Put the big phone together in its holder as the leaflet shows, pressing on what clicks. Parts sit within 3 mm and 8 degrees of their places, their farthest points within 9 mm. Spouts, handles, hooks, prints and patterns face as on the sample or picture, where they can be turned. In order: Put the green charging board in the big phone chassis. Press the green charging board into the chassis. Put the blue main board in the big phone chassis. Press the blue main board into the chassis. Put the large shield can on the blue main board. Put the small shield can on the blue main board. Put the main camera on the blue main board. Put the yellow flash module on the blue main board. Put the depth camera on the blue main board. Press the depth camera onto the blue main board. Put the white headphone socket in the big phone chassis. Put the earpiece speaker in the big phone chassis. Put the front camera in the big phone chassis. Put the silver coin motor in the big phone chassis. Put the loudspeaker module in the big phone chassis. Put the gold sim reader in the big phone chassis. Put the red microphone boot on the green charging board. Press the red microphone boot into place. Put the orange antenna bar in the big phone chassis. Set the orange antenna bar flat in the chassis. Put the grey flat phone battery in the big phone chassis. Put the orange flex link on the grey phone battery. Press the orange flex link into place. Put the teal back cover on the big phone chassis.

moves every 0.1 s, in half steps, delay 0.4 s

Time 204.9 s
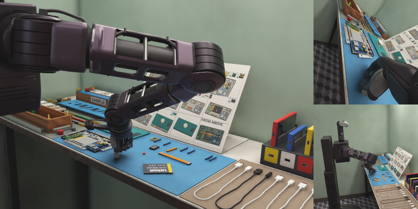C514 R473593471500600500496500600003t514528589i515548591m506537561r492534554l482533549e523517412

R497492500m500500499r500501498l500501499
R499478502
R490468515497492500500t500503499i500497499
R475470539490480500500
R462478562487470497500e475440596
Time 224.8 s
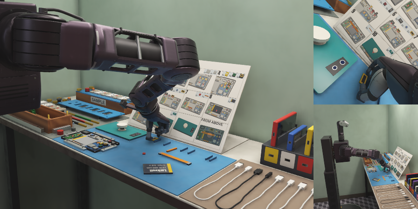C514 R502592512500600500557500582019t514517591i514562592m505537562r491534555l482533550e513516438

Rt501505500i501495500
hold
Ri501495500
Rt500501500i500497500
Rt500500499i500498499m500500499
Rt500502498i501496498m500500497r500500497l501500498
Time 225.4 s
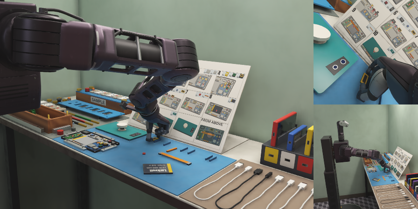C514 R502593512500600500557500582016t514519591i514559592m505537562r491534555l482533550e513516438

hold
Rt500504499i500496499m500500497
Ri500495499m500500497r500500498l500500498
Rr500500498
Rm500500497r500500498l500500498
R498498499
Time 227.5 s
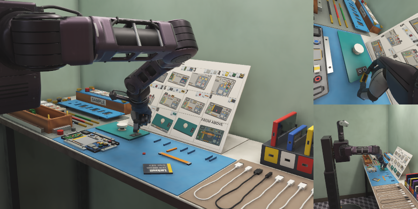C514 R485586511499599487508513599014t514521591i514557592m505538554r492536548l482535544e511506441

R454500499504464501500
R453500497506464502500
R453500497506462502500
R456502497506462502500e496516505
R456502497506464505500
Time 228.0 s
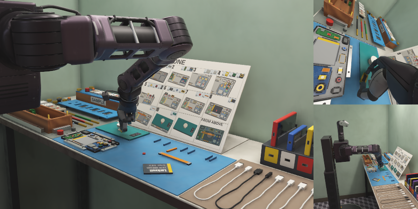C514 R473586511504599487475514596014t514521591i514557592m505538554r492536548l482535544e508504445

R457504496508466506500
R459504497508466506500
R463508498506470505500
R470510499505474504500
R480514499505482504500
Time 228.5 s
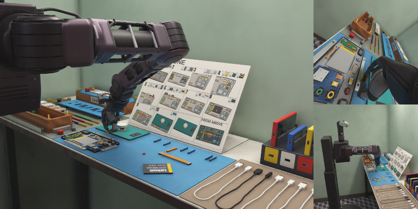C514 R462586511504600494444507583014t514521591i514557592m505538554r492536548l482535544e507507447

R490514500503488503500
R496510499
R498506499
hold
hold
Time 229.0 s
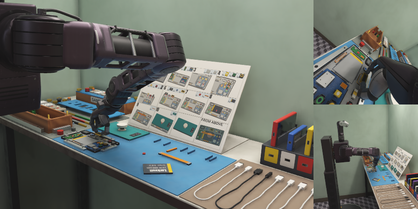C514 R454589511500600500427500568014t514521591i514557592m505538554r492536548l482535544e505513448

hold
R497500500
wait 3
R497502500500498500500
R496504502
R496504502500498500500
R497504500
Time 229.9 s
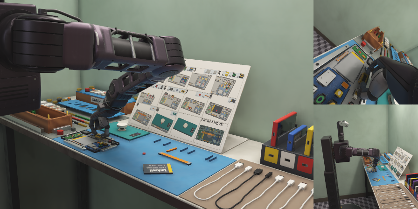C514 R454590511500600500426500567014t514521591i514557592m505538554r492536548l482535544e505515448

R498504499
hold
R499502502
hold
hold
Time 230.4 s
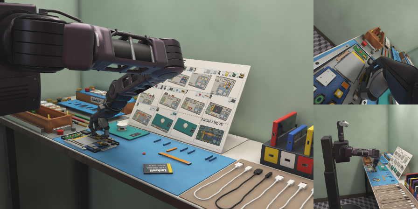C514 R454591511500600500425500566014t514521591i514557592m505538554r492536548l482535544e505517448

hold
R498500499
hold
Rt500502499i501497499
Rt500501500i500499500
Rt500498500i500502500
Rt499497500i499503500
Rt500497500
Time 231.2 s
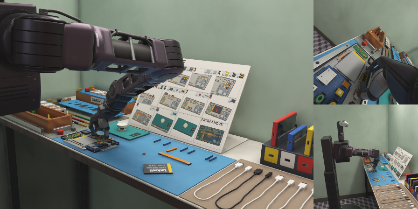C514 R454592511500600500425500566014t514521591i514557592m505538554r492536548l482535544e505517448

Rt500498500
hold
R497496500t500499500
R497494500
R497492500i500501500m500500501r500500501l500500501
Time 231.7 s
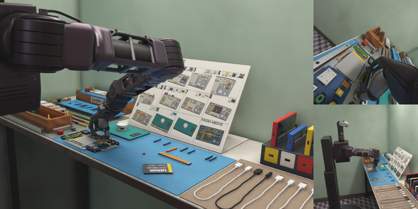C514 R454592511500600500425500566017t514519591i514559592m505538554r492536548l482535544e505517448

R498494499t500501500m500499504r500500503l500499503
R498496499m500500505r500498505
Rm500500505l501498504
Rm500500504
Rm500499503r500500502l501499502
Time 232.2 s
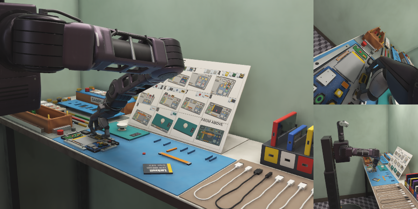C514 R454591511500600500425500566019t514518590i514560592m505538554r492536549l482535544e505516448

Rl500500502
Rm500500501r500500502
R500496500500502500500t501505500i501495500m500500501
R503490497498504499500
R512484489497510497500i500495500e506466499
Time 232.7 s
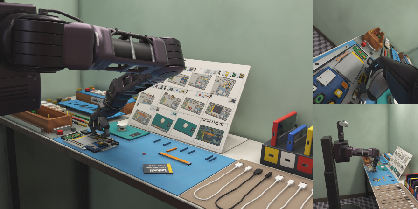C514 R454590511500600500425500566017t514519590i514561592m505536562r492534554l482533549e505516448

R523482478494520495500t500502500i500495500e512450492
R537484468492528491500e516446487
R547490461490532490500t500501500
R553494458491534492500t500502500
R554496456493536496500t500500499i501498499r500500499
R555498455494536498500t500501500i500500499r500500499
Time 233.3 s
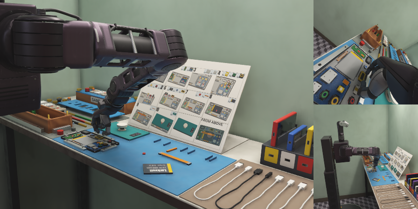C514 R457588509502600498430503572010t515523591i514555592m505536562r492534556l482533550e507510447

R555500455497536497500t500501499i500498499
R557500453500538500500t500503499i500496499m500500498r500500498l500500498
R555500452504538501500t500503499m500500497r500500497l501500498
R554502454507536501500t500500501i500502501m500500501r500500501l501500500
R551502457509534502500m500500502l500500501
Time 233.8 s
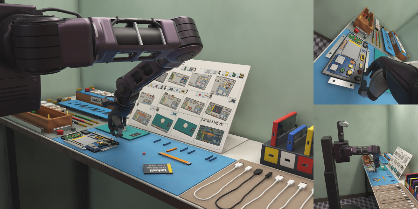C514 R471586497505599490456512589007t515525590i515552591m505536562r492534555l482533550e514505437

R547502461510530500500r500500502e517520426
R539502465510526500500e512518432
R531506471508522499500e507518444
R520508482506516499500
R510510490503508500500
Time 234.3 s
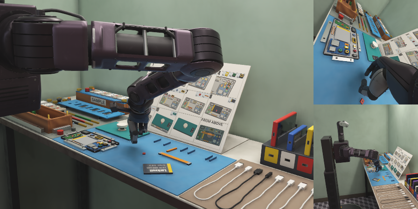C514 R486586485501600493487507599004t515527590i515551591m505536562r492534555l482533549e523511416

R503508497
R500504500
hold
R497502500
hold
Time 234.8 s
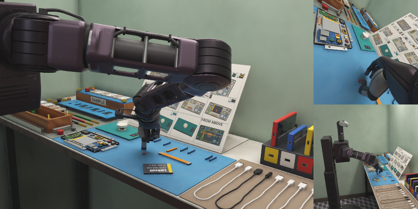C514 R493588479500600499504501600005t515526591i515552592m505536563r492534555l482533550e524515404

hold
hold
R497504500500502500500
R497508500
R497512500
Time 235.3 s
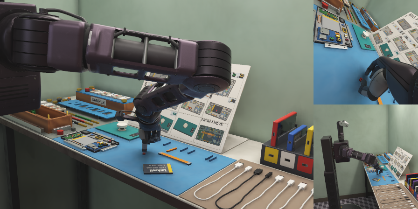C514 R494589479500600500504500600005t515526591i515552592m505536563r492534555l482533550e524516404

R499512502
R499510502
R498508499
R498506499
hold
hold
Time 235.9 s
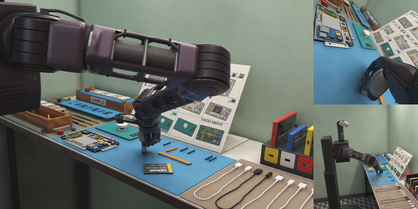C514 R494591479500600500505500600005t515526591i515552592m505536563r492534555l482533550e524517404

hold
R497500500
Rt500506500i500495500
hold
Ri500495500
Rt500498500i500499500
Rt501501498i501497498m500500499
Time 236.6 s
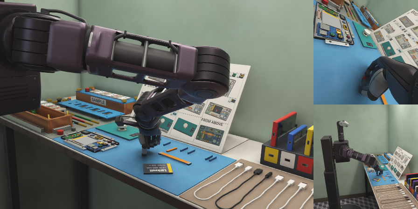C514 R494593479500600500505500600005t515526591i515552592m505536563r492534555l482533550e524518404

Rt501503497i501496497m500500497r500500498l501500498
hold
Rm500500497r500500497
Rt500504499m500500497l500500498
Rr500500498
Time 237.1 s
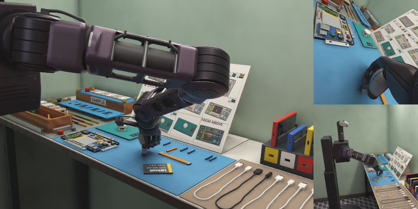C514 R494593479500600500505500600000t515530590i516548591m505536562r492534555l482533550e524518404

Rm500500497r500500498l500500498
R499498502
R499486502
R492472504500498500500m500501498r500501498l500501499
R469468516496488499500
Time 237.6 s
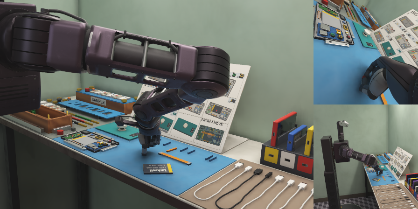C514 R494593479500600500505500600000t515530590i516548591m505536557r492533552l482533547e524518404

R443472531490476500500
R422482544487470500500e484466595
R411490551488466498500r499501499l500501499
R408498551490464497500
R405498552491464498500
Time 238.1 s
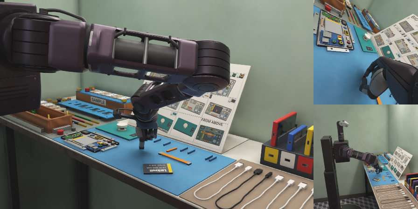C514 R490588481500600498499502600000t515530590i516548591m505537554r492534549l482534545e524515406

R404498550496464499500
R405498549500464500500e448490584
R405500549503464503500e444500578
R407500550506464502500e448520563
R408500549509466505500e452524551
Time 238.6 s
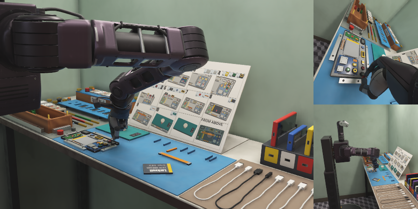C514 R467586494504599488469512594000t515530590i516548591m505537554r491535548l482535544e516509432

R413502545509466508500e449520549
R426502540509470508500e453514541
R439508533509476508500e462514531
R461514519506484505500
R477516509505490504500
